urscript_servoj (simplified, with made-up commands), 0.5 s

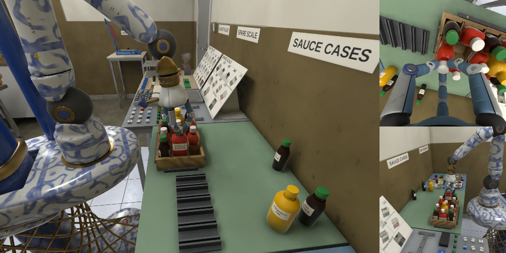R joints 13 -5 -5 135 -5 42 -71, 351 -109 158, 12 -9 -99, 55 83 -1, 18, tips 0 -16 146, 16 9 146, -15 8 146. Torso joints 528. Base. Camera 180 -561 465, 36 77 -53, 91 -42 0
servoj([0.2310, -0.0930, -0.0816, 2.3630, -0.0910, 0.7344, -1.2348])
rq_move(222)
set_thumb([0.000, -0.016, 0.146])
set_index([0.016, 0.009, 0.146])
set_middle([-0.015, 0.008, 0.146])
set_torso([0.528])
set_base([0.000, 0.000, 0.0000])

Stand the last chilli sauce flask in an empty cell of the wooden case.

servoj([0.2305, -0.0252, -0.0836, 2.4178, -0.0960, 0.6105, -1.2243])
rq_move(249)
set_thumb([0.000, -0.004, 0.140])
set_index([0.000, 0.001, 0.137])
set_middle([0.001, -0.001, 0.138])
